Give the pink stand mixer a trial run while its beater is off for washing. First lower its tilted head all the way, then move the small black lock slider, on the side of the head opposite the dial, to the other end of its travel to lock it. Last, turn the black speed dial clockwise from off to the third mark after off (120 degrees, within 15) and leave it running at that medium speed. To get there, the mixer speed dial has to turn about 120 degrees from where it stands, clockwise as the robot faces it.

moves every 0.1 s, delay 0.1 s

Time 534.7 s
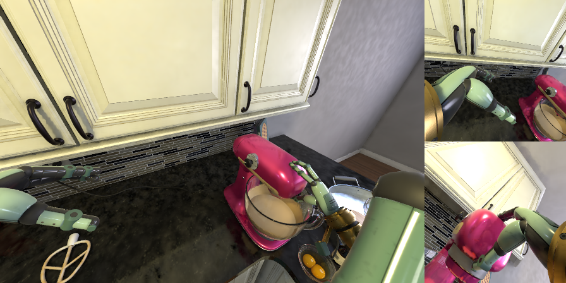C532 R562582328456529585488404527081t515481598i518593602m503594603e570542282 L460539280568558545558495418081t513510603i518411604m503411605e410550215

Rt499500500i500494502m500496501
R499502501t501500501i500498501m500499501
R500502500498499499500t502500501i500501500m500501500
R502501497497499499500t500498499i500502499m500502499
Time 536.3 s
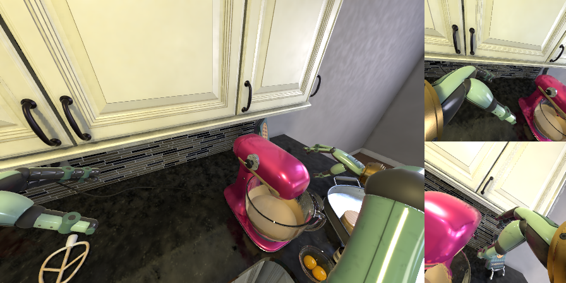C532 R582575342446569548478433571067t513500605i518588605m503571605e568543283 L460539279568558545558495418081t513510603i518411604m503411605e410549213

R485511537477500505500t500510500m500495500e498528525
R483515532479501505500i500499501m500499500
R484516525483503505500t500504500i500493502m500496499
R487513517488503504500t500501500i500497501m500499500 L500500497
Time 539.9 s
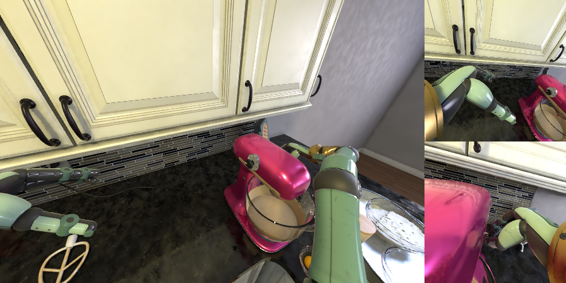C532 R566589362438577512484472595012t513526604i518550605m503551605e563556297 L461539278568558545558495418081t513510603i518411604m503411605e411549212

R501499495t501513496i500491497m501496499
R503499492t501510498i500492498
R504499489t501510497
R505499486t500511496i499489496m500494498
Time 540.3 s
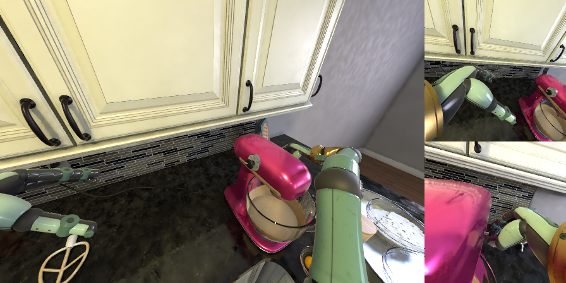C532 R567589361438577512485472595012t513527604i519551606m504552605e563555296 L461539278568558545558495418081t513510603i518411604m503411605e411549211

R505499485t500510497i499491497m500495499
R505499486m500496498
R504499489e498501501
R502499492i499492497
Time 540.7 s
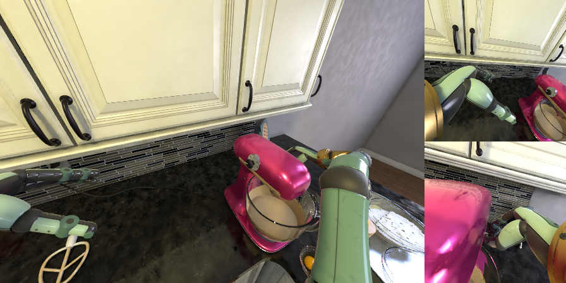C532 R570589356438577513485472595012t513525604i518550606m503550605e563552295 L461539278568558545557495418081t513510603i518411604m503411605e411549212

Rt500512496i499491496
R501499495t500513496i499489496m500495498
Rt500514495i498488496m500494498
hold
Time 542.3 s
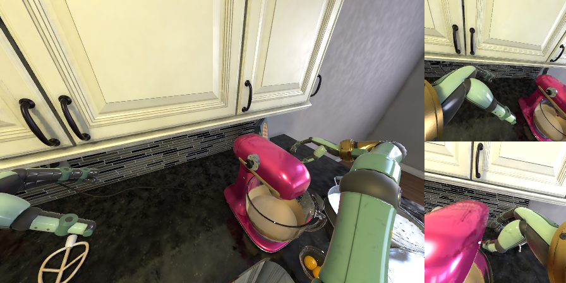C532 R575573348432573510482470594038t513515605i518565606m503565606e568550289 L460539278568558545558495418081t513510603i518411604m503411605e410549212

R491460468498491504500
R485464468496488500500
R479470469495485497500
R474478472494483493500
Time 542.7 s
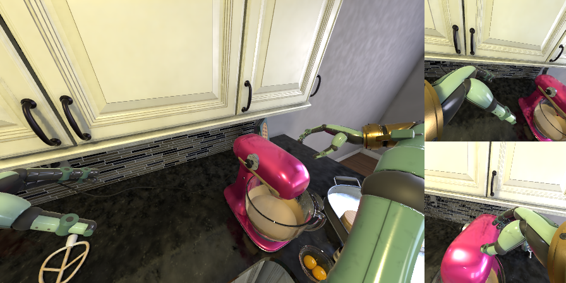C532 R571556335430571496468474591050t513508605i518570606m503571605e570545284 L460539279568558545558495418081t513510603i518411604m503411605e410549213

R471485474493482489500
R470492478494482486500
R470497481495481483500
R471503485495481482500e491493498
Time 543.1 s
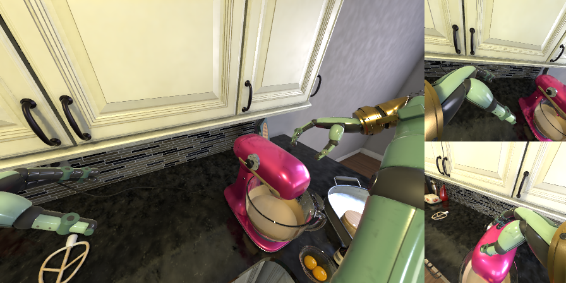C532 R558551323452582469438494578050t513508605i518570606m503571605e565538279 L460539279568558545558495418081t513510603i518411604m503411605e411549212

R472507489496482481500e488495502
R473509493497482480500e485497506
R474510495498481480500e483498508
R476511496498481481500e483499509
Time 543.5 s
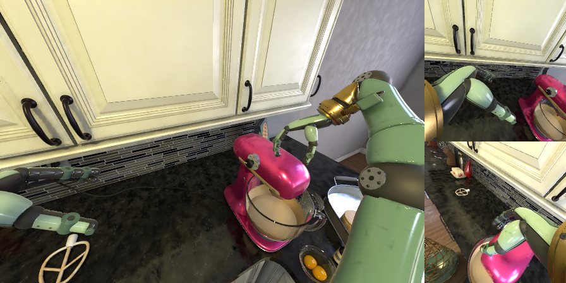C532 R549554320485589458422515561050t513508605i518570606m503571605e561536280 L461539279568558545558495418081t513510603i518411604m503411605e411549213

R477513497499481481500e484501510
R478513498500481481500e478500509
R480512499501482481500e466497508
R481512501501482481500e460499507
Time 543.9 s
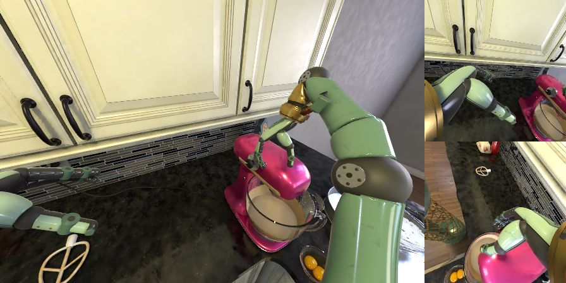C532 R539560320529586459417544534050t513508605i518570606m503571605e549535283 L461539278568558545558495418081t513510603i518411604m503411605e411549212

R481513501500480481500
R483514502498480481500
R485514504499480481500
R487513505500480482500
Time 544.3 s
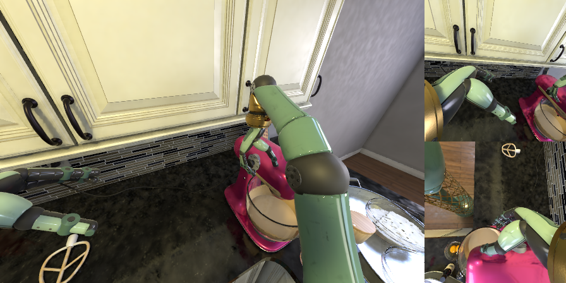C532 R534565322560574470425565512050t513508605i518570606m503571605e538536285 L461539278568558545558495418081t513510603i518411604m503411605e412549213

R489513504500480483500
R490513505500480483500
R491512505500480483500
R492512506500479483500
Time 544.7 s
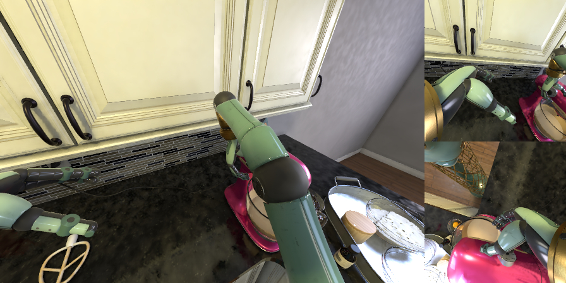C532 R529570325584554493446583491050t513508605i518570606m503571605e526539285 L461539278568558545558495418081t513510603i518411604m503411605e412549212

R493512507500479483500
R494512508499479483500
R495512508499479483500
R497511509499479484500
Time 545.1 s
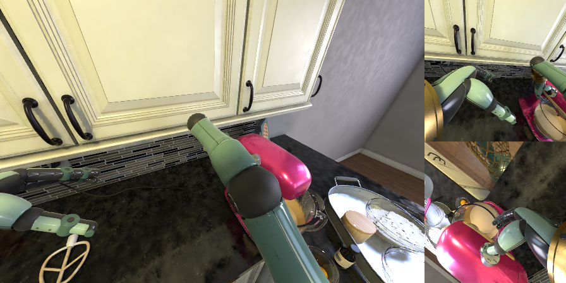C532 R526575331593526525480595476050t513508605i518570606m503571605e515542280 L461539278568558545558495418081t513510603i518411604m503411605e412549212

R499509509499479485500e491502495
R500508508499481486500e498500498
R500507507500484489500e501501501
R500506505500488492500e501502503
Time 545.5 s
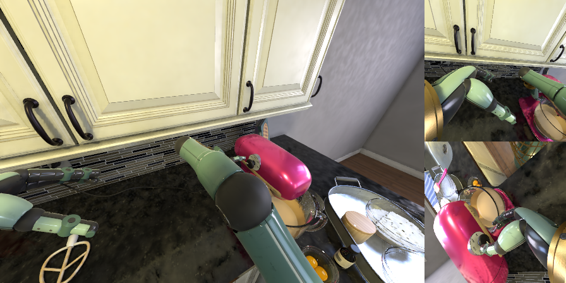C532 R524578336586507551508596473050t513508605i518570606m503571605e513541278 L461539278568558545558495418081t513510603i518411604m503411605e412549213

R501504503500492495500e500502503
hold
R502500499500499500500
hold
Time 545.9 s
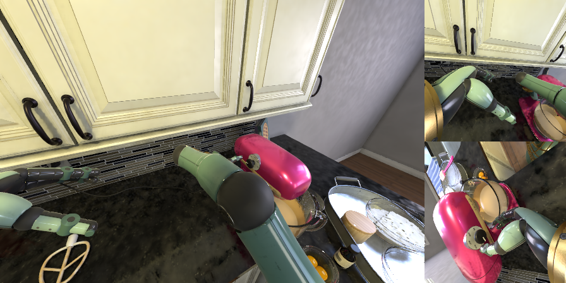C532 R524579337582503557515595474050t513508605i518570606m503571605e513541278 L461539278568558545558495418081t513510603i518411604m503411605e412549212

R502500499
hold
R506500501
R511501503
R517501506
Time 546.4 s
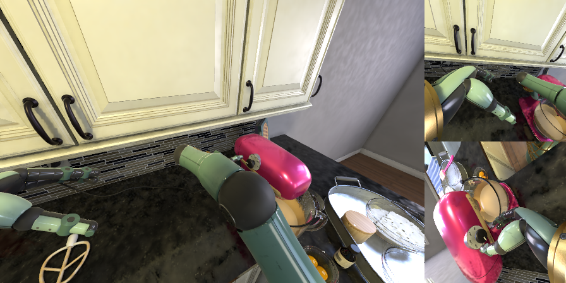C532 R525578338582503558514596474050t513508605i518570606m503571605e514541278 L461539278568558545558495418081t513510603i518411604m503411605e412549213

R520500507
R517500506
R512501504t500504500i500496500m500496500
R507501501t500512500i500489500m500488500
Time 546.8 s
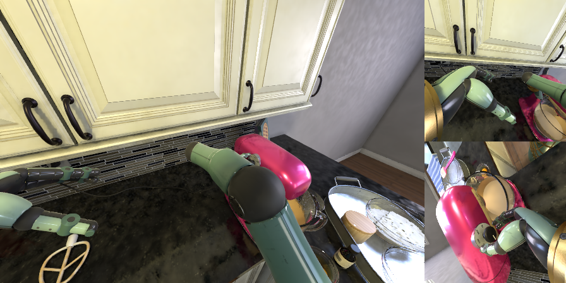C532 R532579342582503557514596474048t513509605i518570606m503570606e517540280 L461539278568558545558495418081t513510603i518411604m503411605e412549212

Ri500489500m500488500
Rt500511500i500487500m500487500
Rt500510500i500493500m500494500
Rt500501499i500498499m501499499
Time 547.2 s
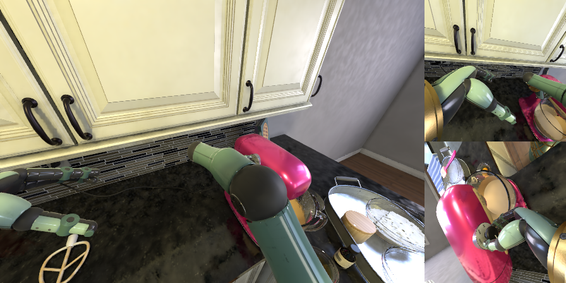C532 R532579342582503557514596474026t513519605i518558606m503558606e517539280 L461539278568558545558495418081t513510603i518411604m503411605e412549212

Rt501509497i499494498m501497498
Rt501517494i499488496m501494497
Rt502522493i499486495m500492497
R500500498506501503500i499487496
R499500498513501506500i499487496
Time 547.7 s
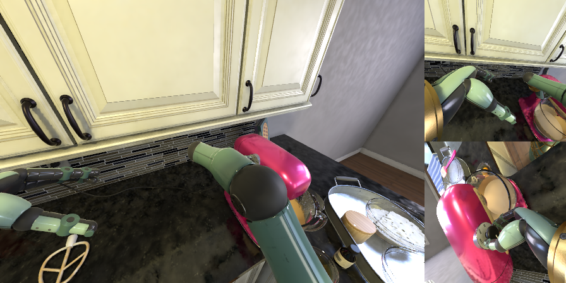C532 R532579342582503557514596475021t513521604i518555604m503556605e517539279 L461539278568558545558495418081t513510603i518411604m503411605e411549212

R499501497521501509500t502520494
R499501498528502513500e501490485
R499501498531502515500e506489487
R499501498532502516500e508491489
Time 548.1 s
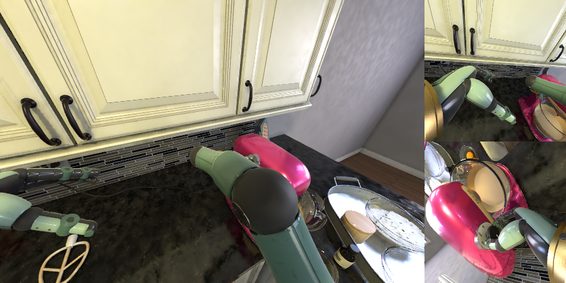C532 R532579342583497556501600504021t512522604i518555605m503555605e517536274 L461539278568558545558495418081t513510603i518411604m503411605e411549212

R498501498532502517500e506493491
R498501499532502517500e504495493
R498501499532502517500e502497496
R498500499532501517500e502499499
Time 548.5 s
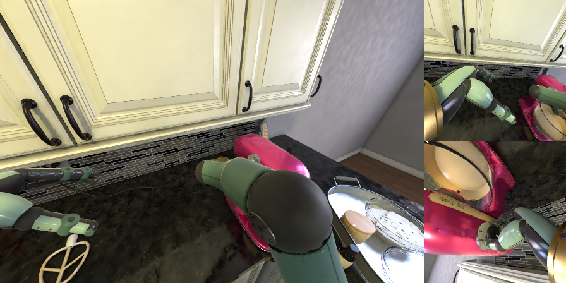C532 R532579342587492549476580555020t512522604i518555605m503555604e520532269 L461539278568558545558495418081t513510603i518411604m503411605e411549213

R498500499532501517500e504500505
R498500499532501517500e500503507
R497500499532501518500e497505510
R497499499532500518500e496508513
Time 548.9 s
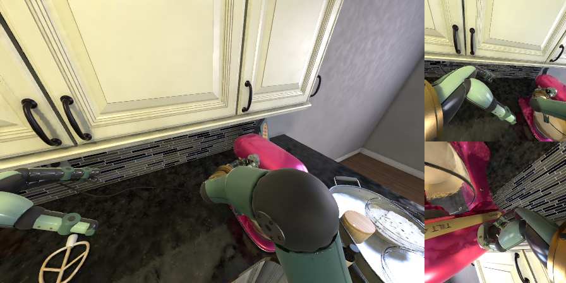C532 R532579342590493544462537585020t512522604i518555605m503555604e520533271 L461539279568558545558495418081t513510603i518411604m503411605e411549213

R498499499532500517500
R498499499530500516500e491512514
R497499499523500513500e498510516
R498499498516500509500
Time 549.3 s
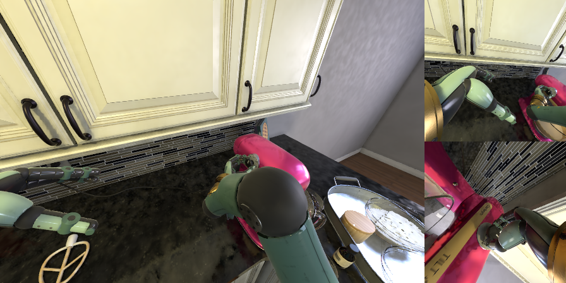C532 R532579342591497541459492591020t512522604i518555605m503554604e518536275 L461539279568558545558495418081t513510603i518411604m503411605e411549213

R498499498509499504500t504520493m500497499
hold
hold
hold
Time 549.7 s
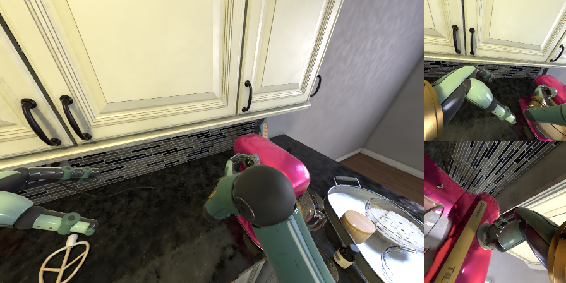C532 R532579342591498541460475588020t513522604i518556605m503554604e517537278 L461539279568558545558495418081t513510603i518411604m503411605e411549213

hold
hold
hold
hold
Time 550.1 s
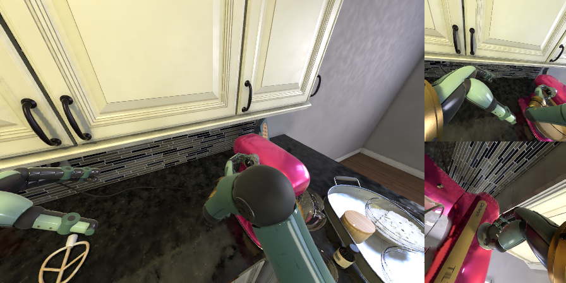C532 R532579342591498541460475588020t513522604i518556605m503554604e517537278 L461539279568558545558495418081t513510603i518411604m503411605e411549213

hold
hold
hold
Rt502519494
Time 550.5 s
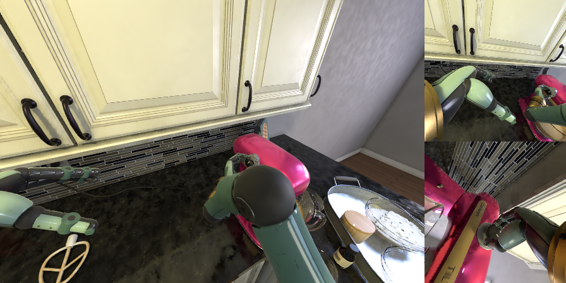C532 R532579342591498541460475588020t513522604i518556605m503554604e517537278 L461539279568558545558495418081t513510603i518411604m503411605e411549213

hold
hold
hold
R499500498t501514496i500491497m500498499
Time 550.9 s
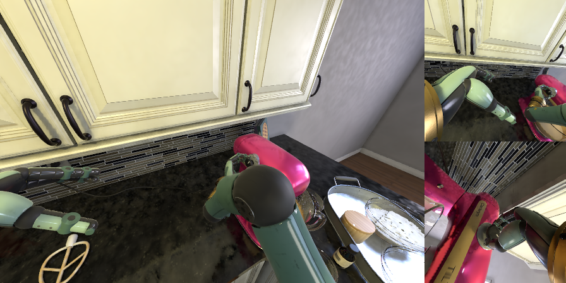C532 R532579342591498541460475588020t513522604i518555605m503554604e517538278 L461539279568558545558495418081t513510603i518411604m503411605e411549213

R500500497t500504499i500497499m500499500
Rt500499500i500501500m500501500
R499500497t500497500i500501500m500502500
R496500496t501497500i500502500m500503500
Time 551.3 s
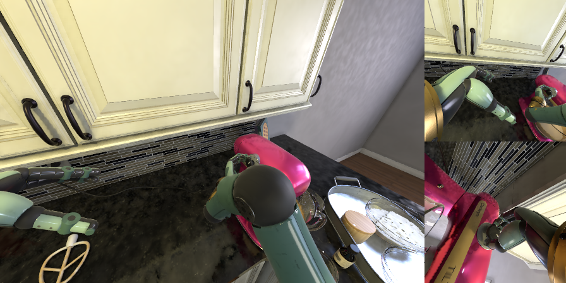C532 R533579342591498541460475588024t513520604i518558605m503556605e518537277 L461539279568558545558495418081t513510603i518411604m503411605e411549212

R492500494t501496500i500503500m500505500
R484499490500501501500t500488500i500512500m501512500
R476498485500501502500t500490501i499512500m501513499e493502497
R471496481501502504500t499494501i500508500m501509500e498501500
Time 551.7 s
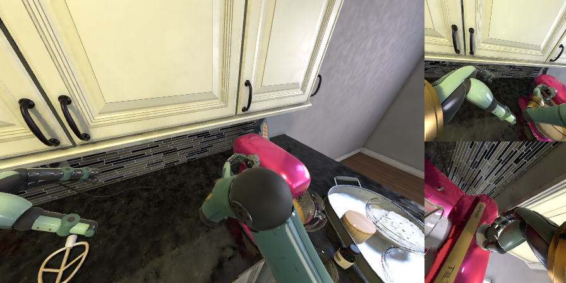C532 R529579340591499540461475588036t513515604i518564605m503563605e515538275 L461539278568558545558495418081t513510603i518411604m503411605e410549212

R472494480501504507500i500501500m500502500e497501500
R474494480500505509500i500498500e493501495
R477494481500505509500e491502493
R484495485501504507500
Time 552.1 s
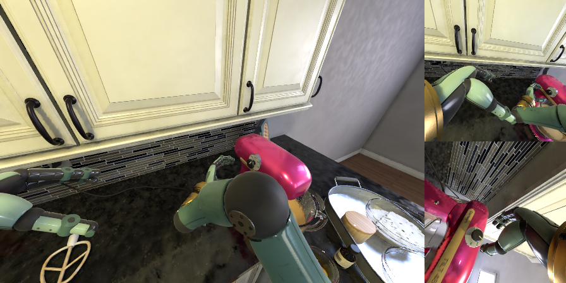C532 R517578332593508536468471590049t513509605i518571605m503571605e515537275 L461539278568558545557495418081t513510603i518411604m503411605e412549213

R490497490501503505500
R495498495500501503500
hold
R502500499
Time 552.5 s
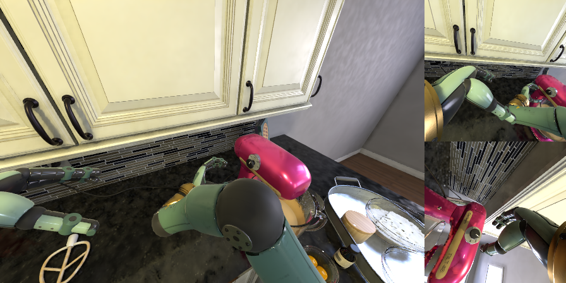C532 R511576327593516532474468591048t512509605i518570605m503570605e513538272 L461539278568558545558495418081t513510603i518411604m503411605e412549213

hold
hold
hold
R503500500
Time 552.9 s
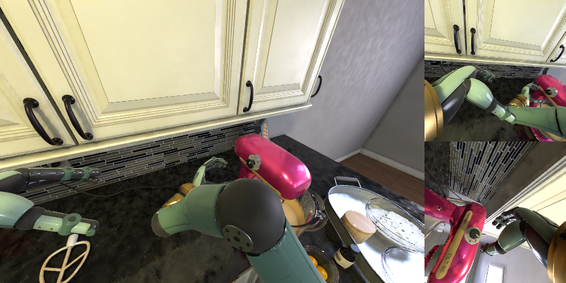C532 R511576327593515532474468591048t512509605i518570605m503570605e513538272 L461539278568558545558495418081t513510603i518411604m503411605e412549213

R504500501
R505500501
hold
hold
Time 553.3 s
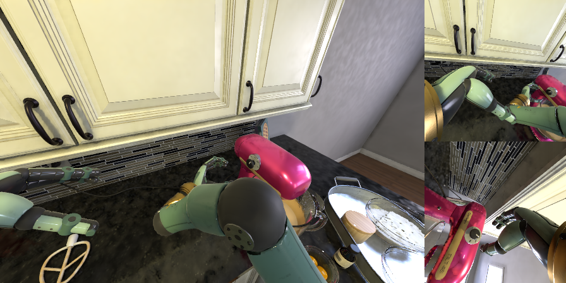C532 R512576328593515532474468591048t512509605i518570605m503570605e513537272 L461539278568558545558495418081t513510603i518411604m503411605e412549213

hold
hold
hold
hold
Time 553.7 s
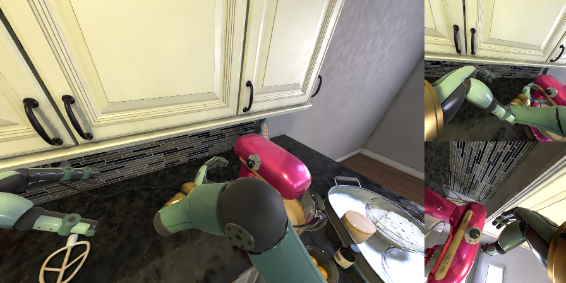C532 R512576328593515532474468591048t512509605i518570605m503570605e513537272 L461539278568558545558495418081t513510603i518411604m503411605e412549213

hold
hold
hold
hold
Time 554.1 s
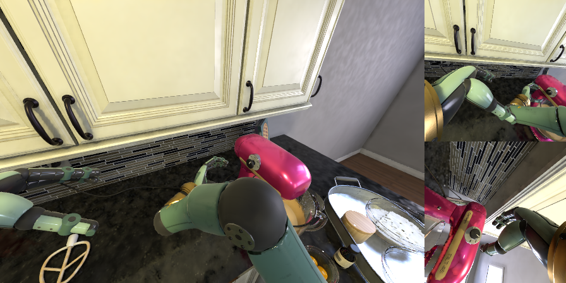C532 R512576328593515532474468591048t512509605i518570605m503570605e513537272 L461539278568558545558495418081t513510603i518411604m503411605e412549213

hold
hold
hold
hold
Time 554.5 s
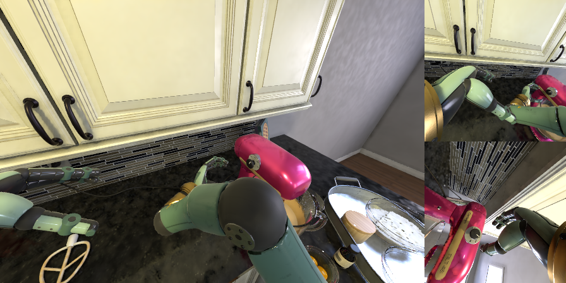C532 R512576328593515532474468591048t512509605i518570605m503570605e513537272 L461539278568558545558495418081t513510603i518411604m503411605e412549213

hold
hold
hold
hold
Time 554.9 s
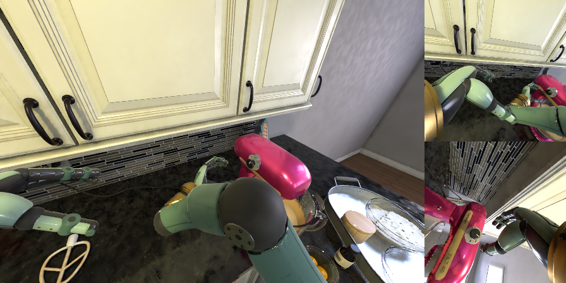C532 R512576328593515532474468591048t512509605i518570605m503570605e513537272 L461539278568558545558495418081t513510603i518411604m503411605e412549213

hold
hold
hold
hold
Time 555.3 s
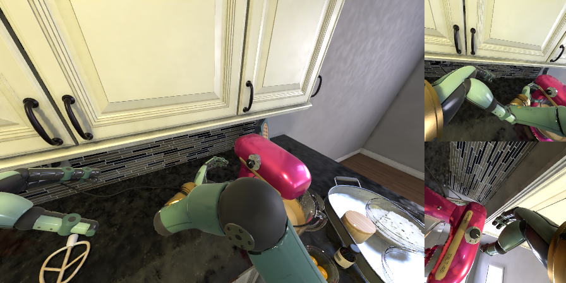C532 R512576328593515532474468591048t512509605i518570605m503570605e513537272 L461539278568558545558495418081t513510603i518411604m503411605e412549213

hold
hold
hold
hold
